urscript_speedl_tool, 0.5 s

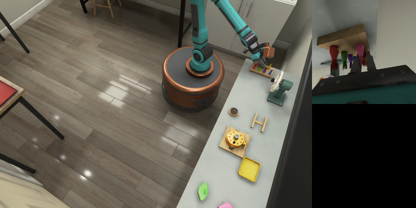R 716 1112 993, 61 69 -39, 53 0 84, 15. Base. Camera 1952, -3 85 52, 100 3 0

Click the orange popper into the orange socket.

speedl(in_tool([-0.037, -0.011, -0.034, 0.02, -0.03, 0.17]), a=5)
rq_move(255)
set_base([0.000, 0.000, 0.000])
